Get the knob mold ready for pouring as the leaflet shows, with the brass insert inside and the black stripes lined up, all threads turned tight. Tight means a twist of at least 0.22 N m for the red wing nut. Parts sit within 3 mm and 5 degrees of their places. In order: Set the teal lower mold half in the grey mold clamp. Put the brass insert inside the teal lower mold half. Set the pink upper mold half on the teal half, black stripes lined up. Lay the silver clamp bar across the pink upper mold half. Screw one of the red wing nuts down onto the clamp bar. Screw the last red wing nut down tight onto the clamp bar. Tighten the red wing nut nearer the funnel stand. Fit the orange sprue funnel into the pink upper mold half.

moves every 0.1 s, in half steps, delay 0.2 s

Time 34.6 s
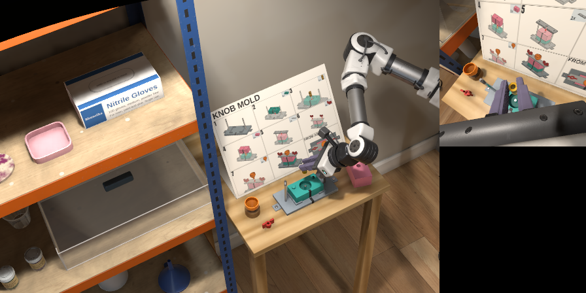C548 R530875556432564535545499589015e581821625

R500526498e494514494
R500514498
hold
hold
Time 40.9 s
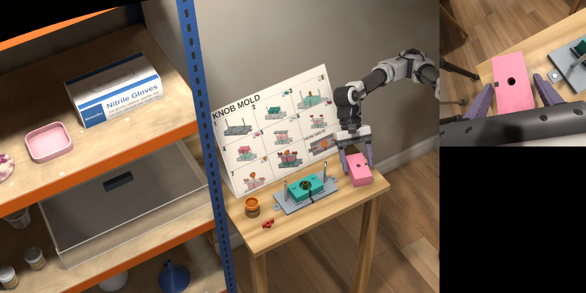C548 R576897570511577437402499482065e634874665

hold
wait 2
R498470498
R494434496500504500500
R480406487502518500500
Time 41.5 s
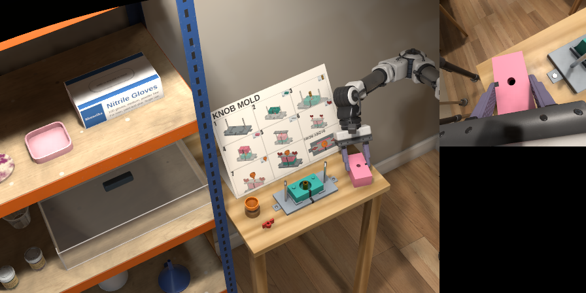C548 R576896570511577437402499482056e634874665

R467394479500536500500
R451394471500552500500
R437400466500564500500
R421414458500574500500
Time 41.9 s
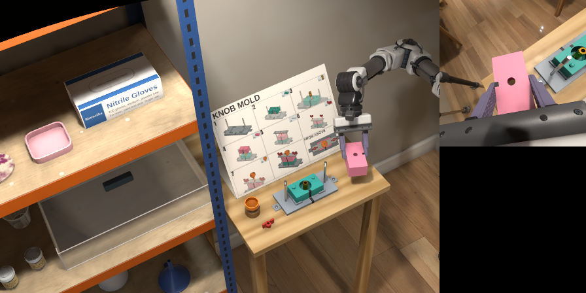C548 R571877567500577437400500499056e629864666

R409430453498578502500
R399452449498580502500e439386466
R395476451500578502500
R403512459500570502500
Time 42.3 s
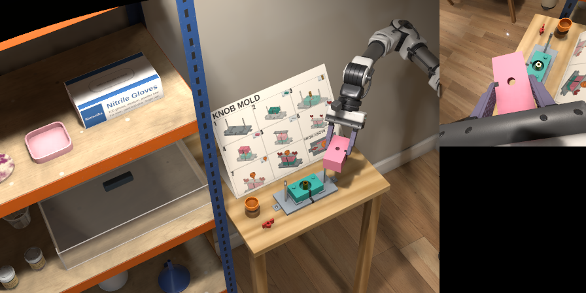C548 R554861558469577445413500549056e620842665

R417546474500560502500
R444576490500546502500
R470590503500532502500
R490580508500518500500
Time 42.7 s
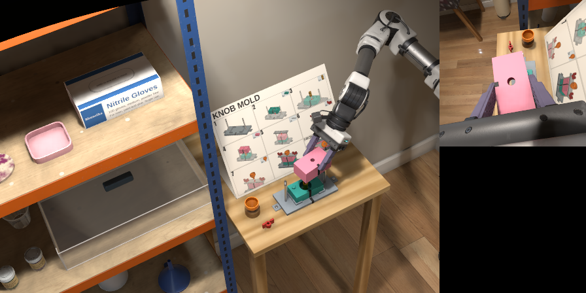C548 R536865550447577464444500583056e606824654

R498558508
R500534504
R502518502
hold
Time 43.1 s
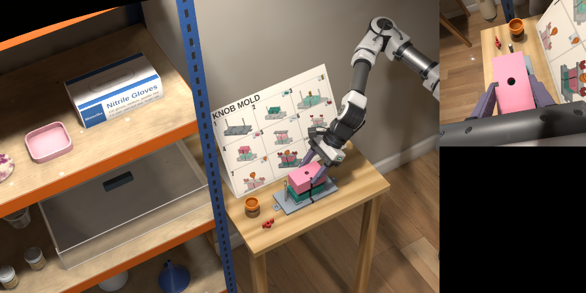C548 R534879551443577470453500589056e601828652

hold
hold
R498500502
R496500506500500502500
R496502510
